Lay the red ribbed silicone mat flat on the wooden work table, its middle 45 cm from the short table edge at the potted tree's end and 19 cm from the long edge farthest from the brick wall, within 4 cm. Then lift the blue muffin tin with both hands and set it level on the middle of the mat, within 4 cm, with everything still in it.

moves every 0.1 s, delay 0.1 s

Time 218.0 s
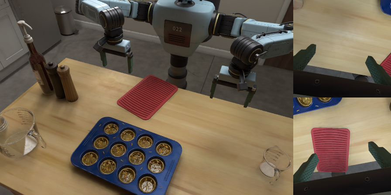C544 R468642438500600500408500540110e432600502 L574648393500600500408500539110e636604434

hold
R502504505501496500500
R504512512502489500500
R506520521503481501500
R508527529503474501500
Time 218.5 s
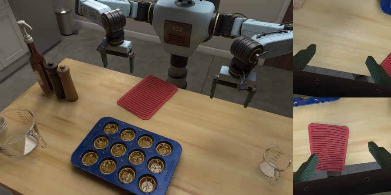C544 R470646442500600502404499529110e431601503 L574648393500600500408500539110e636604434

R509531533504471501500
R510532534505470501500
R510532534505469501500e492511507
R510532534505469501500
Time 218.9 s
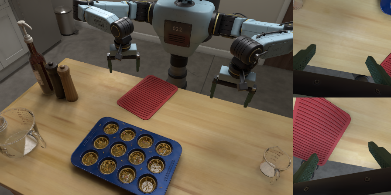C544 R474659456496600507401497485110e426608507 L574648393500600500408500539110e636604434

R509531534505469501500
R509532534505469501500
R509532532505470501500
R509532530505473501500
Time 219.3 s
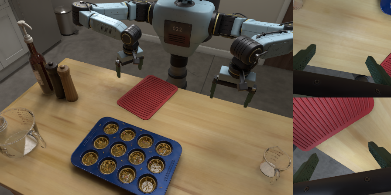C544 R478674471489599510420497441110e423614509 L574648393500600500408500539110e636604434

R507531523503479501500
R504529513502488500500
R502525506501495500500e502511496
R501521502500498500500e500509498
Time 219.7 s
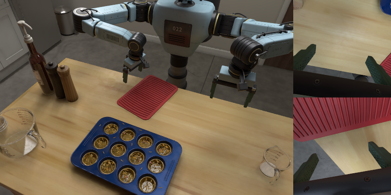C544 R480687480486598511438500421110e423621507 L574648393500600500408500539110e636604434

R500514501e500506499
hold
hold
R500500499
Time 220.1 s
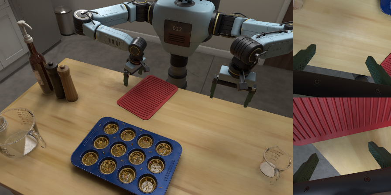C544 R480692480485598511439499421110e423624507 L574648393500600500408500539110e636604434

hold
R500501500
R500503500
R499505499
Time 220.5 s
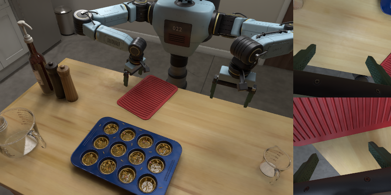C544 R480692480485598511439499421110e423624506 L574648393500600500408500539110e636604434

R499506498
R499506499
R500506500
R500505500
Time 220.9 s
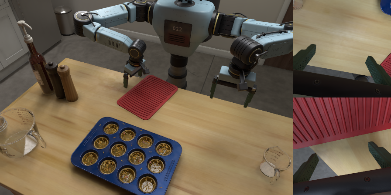C544 R480695479485598511439499421110e423625506 L574648393500600500408500539110e636604434

R500505500
R500506500
R500506500
R500505500
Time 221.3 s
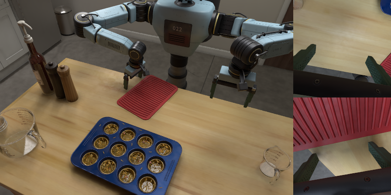C544 R480698479485598511439499421110e423627506 L574648393500600500408500539110e636604434

R500505500
R500506500
R500500500
hold
hold
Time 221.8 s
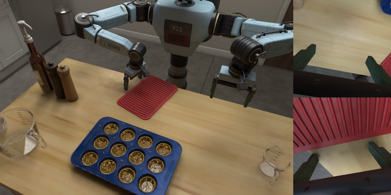C544 R480699479485598511439500421110e423628506 L574648394500600500408500539110e636604434

hold
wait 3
R501498499501500500500
R502496498
R503497498
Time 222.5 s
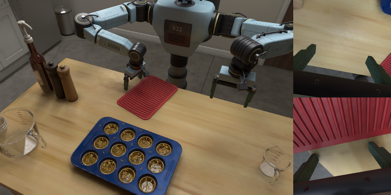C544 R480698479485598511439500421110e423628506 L574648393500600500408500539110e636604434

R505499498500501500500
R511500497500502500500
R518500495500504500500
R528500491500506499500
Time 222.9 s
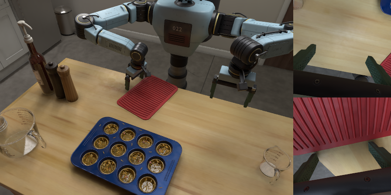C544 R483698478485598512438500422110e425628503 L574648393500600500408500539110e636604434

R536500488500507499500
R540500486500508500500
R540501486500509500500
R540501485500509499500
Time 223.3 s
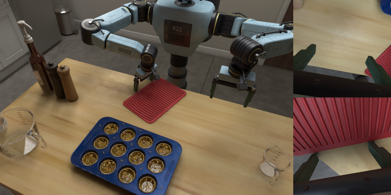C544 R496697474486598514430500429110e435629491 L574648393500600500408500539110e636604434

R540501483499509499500
R539500481499510499500
R538501481499510499500e532501481
R536500480499509500500
